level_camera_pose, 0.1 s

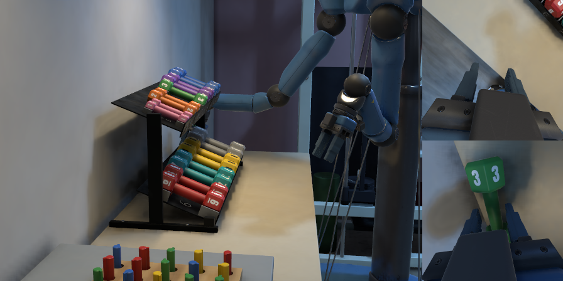R -108 541 2469, -42 90 10, 88 43 -22, 45. L 327 377 1590, -44 88 -19, -40 0 91, 49. Base. Camera 587, 0 21 98, 100 0 0
R473635867458590510588543478045 L582594647456588481460500591049 B500500500

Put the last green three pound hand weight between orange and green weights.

R471639868458590511588543478045
